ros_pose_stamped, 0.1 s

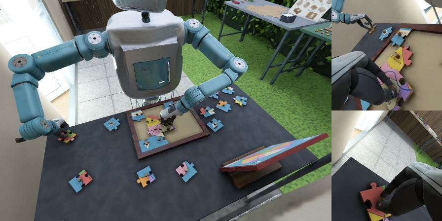R 291 -514 29, 0 0 -100, -99 12 0, 2, tips 15 34 125, 16 58 126, 6 44 74. L 402 0 47, 0 -5 -100, 16 99 -5, 0, tips 16 -37 125, 16 -60 126, 7 -43 68. Base. Camera 848 -146 677, -64 20 -75, 30 95 -1
right_pose: {position: {x: 0.2911, y: -0.5144, z: 0.0288}, orientation: {x: 0.664, y: -0.748, z: 0.001, w: 0.003}}
right_gripper: {position: 0.0017}
right_thumb: {thumb_x: 0.0153, thumb_y: 0.0343, thumb_z: 0.1251}
right_index: {index_x: 0.0160, index_y: 0.0581, index_z: 0.1264}
right_middle: {middle_x: 0.0063, middle_y: 0.0438, middle_z: 0.0739}
left_pose: {position: {x: 0.4015, y: 0.0002, z: 0.0466}, orientation: {x: 0.079, y: 0.997, z: -0.023, w: 0.000}}
left_gripper: {position: 0.0000}
left_thumb: {thumb_x: 0.0157, thumb_y: -0.0366, thumb_z: 0.1246}
left_index: {index_x: 0.0159, index_y: -0.0595, index_z: 0.1259}
left_middle: {middle_x: 0.0066, middle_y: -0.0434, middle_z: 0.0682}
base: {forward: 0.0000, left: 0.0000, turn_left: 0.000}

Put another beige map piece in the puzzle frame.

right_pose: {position: {x: 0.2911, y: -0.5144, z: 0.0256}, orientation: {x: 0.664, y: -0.748, z: 0.001, w: 0.002}}
right_gripper: {position: 0.0001}
right_thumb: {thumb_x: 0.0153, thumb_y: 0.0378, thumb_z: 0.1236}
right_index: {index_x: 0.0160, index_y: 0.0541, index_z: 0.1249}
right_middle: {middle_x: 0.0062, middle_y: 0.0438, middle_z: 0.0730}
left_pose: {position: {x: 0.4003, y: -0.0001, z: 0.0410}, orientation: {x: 0.077, y: 0.997, z: -0.023, w: 0.000}}
left_gripper: {position: 0.0005}
left_thumb: {thumb_x: 0.0167, thumb_y: -0.0416, thumb_z: 0.1233}
left_index: {index_x: 0.0165, index_y: -0.0548, index_z: 0.1246}
left_middle: {middle_x: 0.0066, middle_y: -0.0433, middle_z: 0.0688}
base: {forward: 0.0000, left: 0.0002, turn_left: 0.000}
